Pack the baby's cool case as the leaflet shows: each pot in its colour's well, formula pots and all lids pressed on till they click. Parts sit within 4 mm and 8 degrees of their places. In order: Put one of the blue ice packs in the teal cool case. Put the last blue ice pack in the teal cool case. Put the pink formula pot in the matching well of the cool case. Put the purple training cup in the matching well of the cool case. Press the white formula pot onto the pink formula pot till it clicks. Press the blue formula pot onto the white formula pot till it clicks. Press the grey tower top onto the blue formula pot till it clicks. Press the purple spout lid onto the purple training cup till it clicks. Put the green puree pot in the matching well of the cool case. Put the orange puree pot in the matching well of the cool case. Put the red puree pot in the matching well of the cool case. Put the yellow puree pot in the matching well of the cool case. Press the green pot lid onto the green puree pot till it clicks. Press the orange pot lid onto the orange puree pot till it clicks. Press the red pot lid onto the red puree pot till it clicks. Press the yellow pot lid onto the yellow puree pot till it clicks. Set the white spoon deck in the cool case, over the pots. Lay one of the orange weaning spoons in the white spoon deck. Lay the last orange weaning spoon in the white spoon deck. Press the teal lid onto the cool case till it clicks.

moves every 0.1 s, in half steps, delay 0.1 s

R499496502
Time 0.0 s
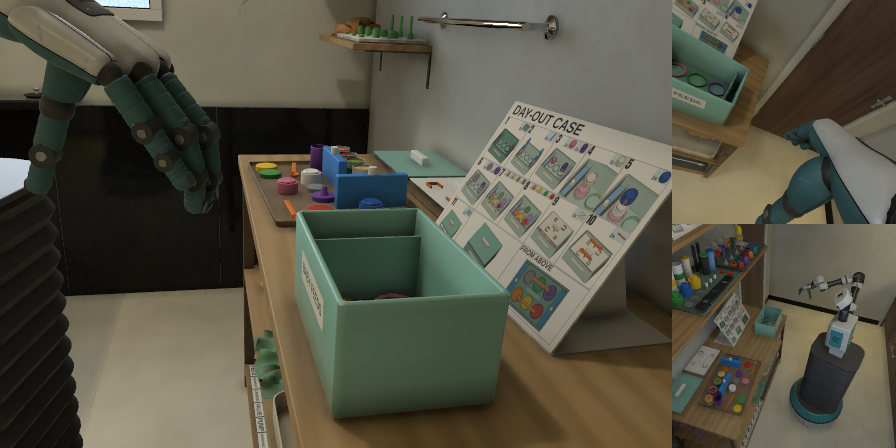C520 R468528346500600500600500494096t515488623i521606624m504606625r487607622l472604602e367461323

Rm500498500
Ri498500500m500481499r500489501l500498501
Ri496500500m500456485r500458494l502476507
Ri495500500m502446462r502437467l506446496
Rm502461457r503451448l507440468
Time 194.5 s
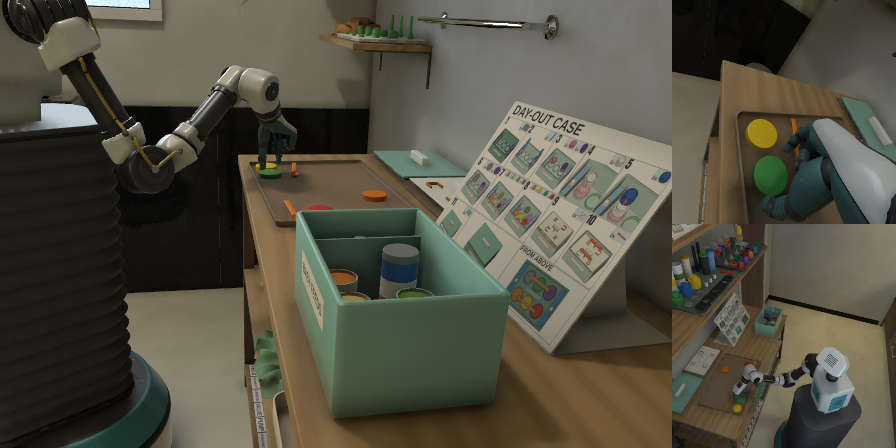C520 R469590609493600502540501592042t515508624i515586626m506543574r490540566l478540559e409579542

R498522499
R496510501
hold
R498496501
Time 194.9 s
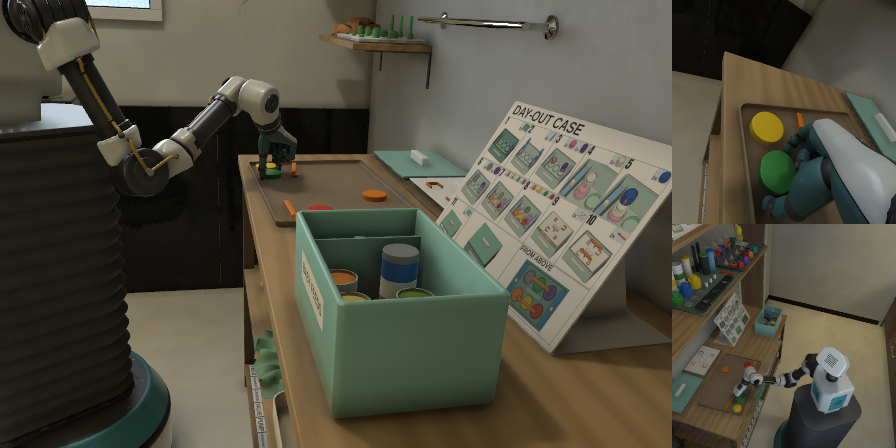C520 R469595609493600503540500592042t515508624i515586626m506543574r490540566l478540559e407580540

Rt500506500i501495500
Rt500512500i501489500
Ri500489500
Rt500501500i500498500
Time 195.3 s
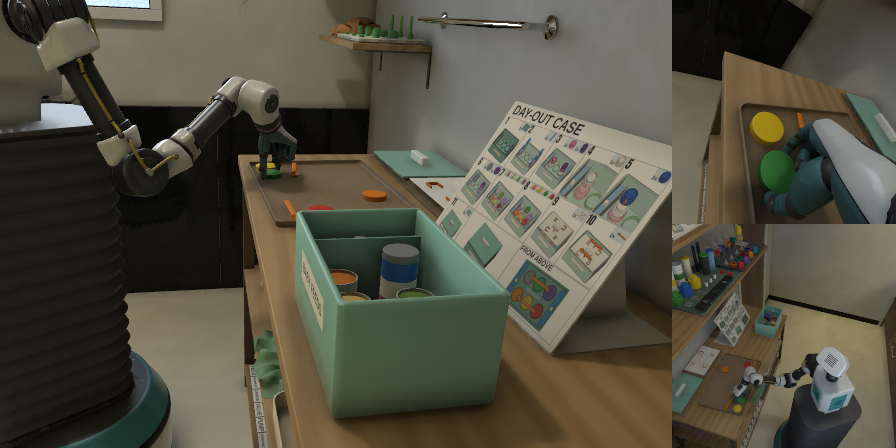C520 R469595609494600503540500592033t515513625i515580626m506543574r490540566l478540559e407580540

Rt501507499i501492499m500500498r500500498l501500499
Rt501514498i502485498m500500497r500500497l501500497
Rt501517498i502484498m500500497r500500497
Rt500519497i501482497m500500497r500500497l501500498
Rt501519497m500500497r500500497l501500498
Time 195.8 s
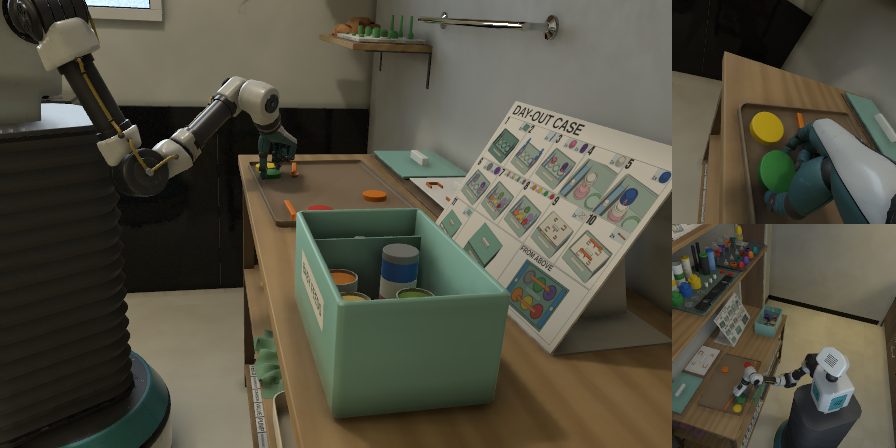C520 R469595609494600503540500592032t515514624i516579626m506543571r490540563l479540557e407580540

Rm500500497r500500497l500500498
Rm500500497r500500497l500500498
hold
Ri502481497m500500497r500501497l500501498
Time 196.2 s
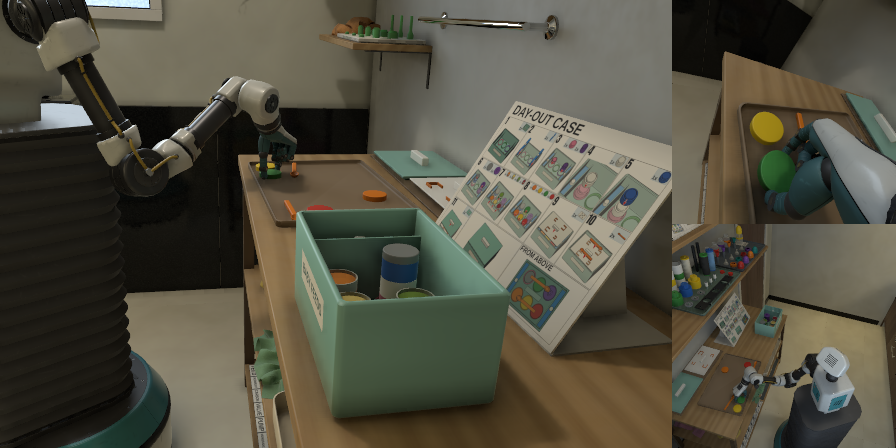C520 R469595609494600503540500592032t515514624i515579625m506543568r490540560l479540555e407580540

R498498501
hold
Rm500501498r500501499l500501499
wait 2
R498482501m500501499r499501499l500501499
R502468499
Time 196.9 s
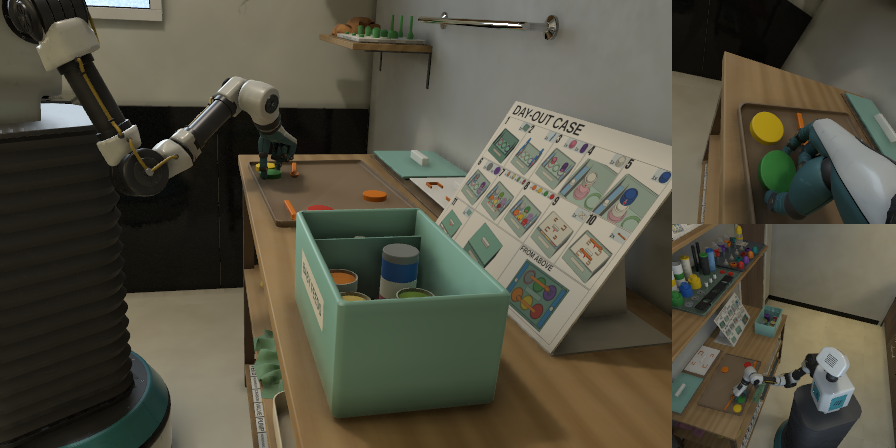C520 R469595609494600503540500592032t515514624i515579625m506544563r490541557l478541552e407580540

R512458492500506500500
R526460480500516500500
R546462464500526500500
R564466453500534500500
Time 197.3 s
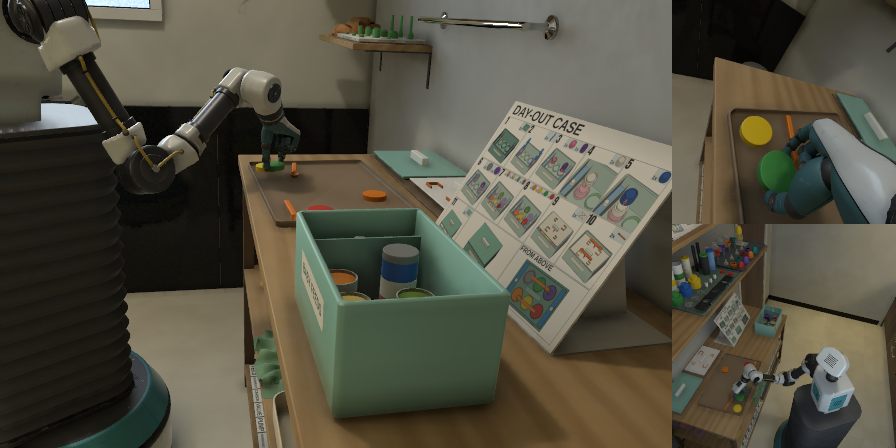C520 R472588607494600504545500589033t515514624i515579625m506545562r490542556l478542551e412578539

R571466447500538500500
R572466447500538500500
R572466447499538498500
R572466447499538498500
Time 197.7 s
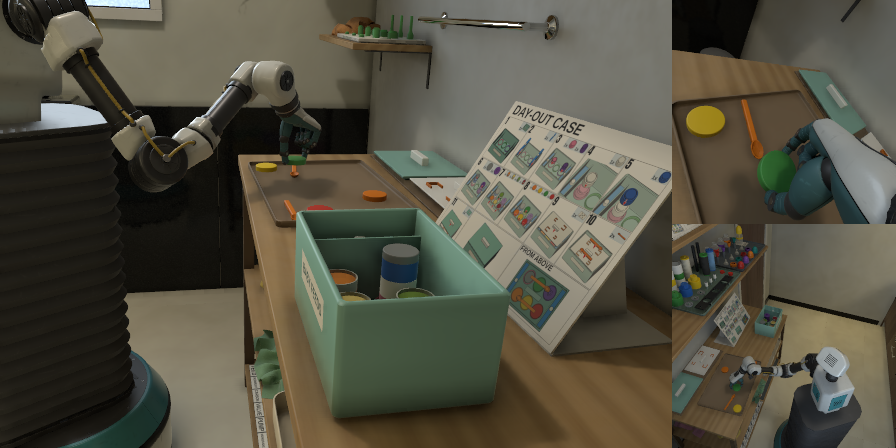C520 R486582597494600505566500575033t515514624i515579625m506545562r490542556l478542551e421572529

R571466449499538498500
R573466449500538500500
R572468447500540500500
R572466447499540498500
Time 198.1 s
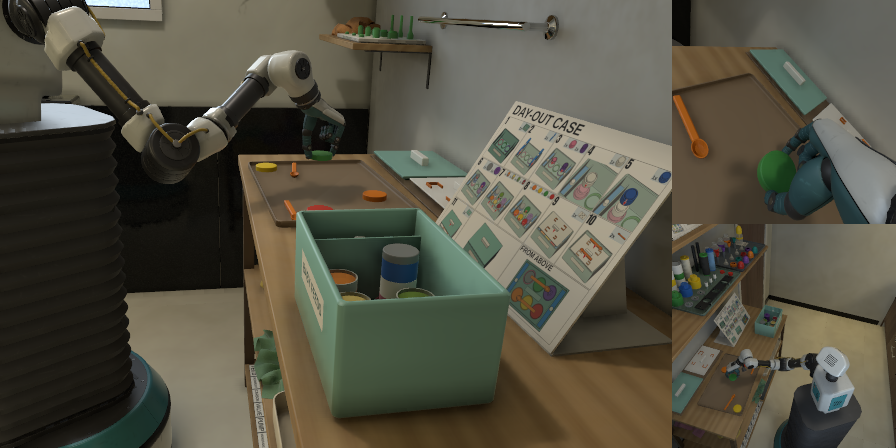C520 R502576586496600506584500554033t515514624i515579625m506545562r490542556l478542551e429565523

R571466447499538498500
R572466447498538499500
R572466447498538499500
R571466449499540498500
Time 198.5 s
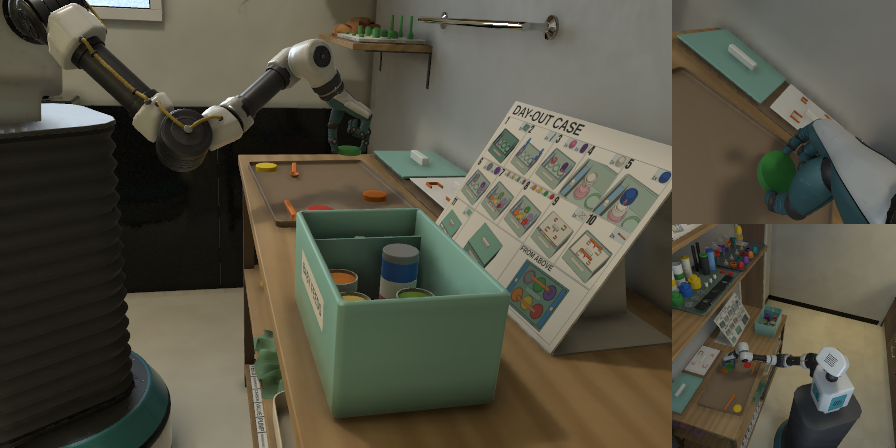C520 R518569574498600507596500528033t515514624i515579625m506545562r490542556l478542551e436558524

R572464447499540498500
R572466447499538498500
R569466450499538498500
R566468453499536498500
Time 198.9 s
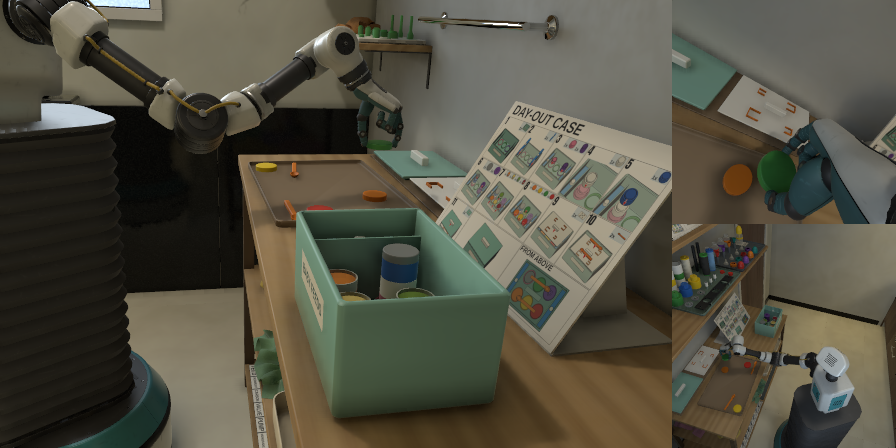C520 R534563563500600508600500500033t515514624i515579625m506545562r490542556l478542551e442550531

R555472460498530499500
R540480470498522499500
R521486486499512498500
hold
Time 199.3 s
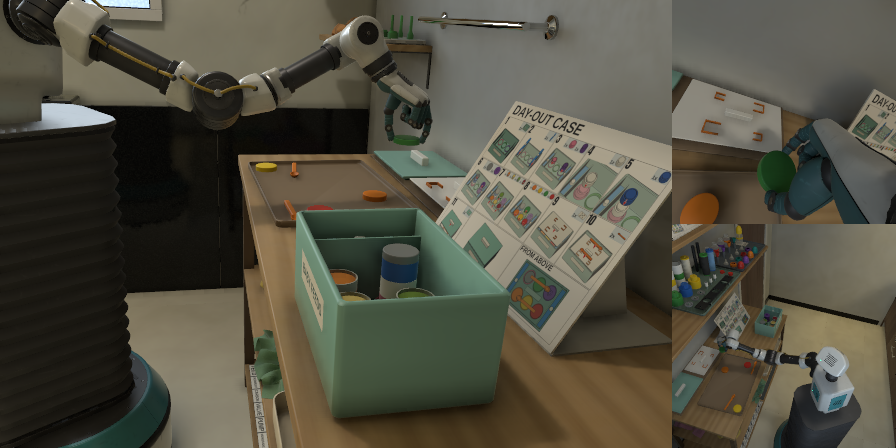C520 R546558554501600507598500479033t515514624i515579625m506545562r490542556l478542551e448541539

R496496501
hold
hold
hold
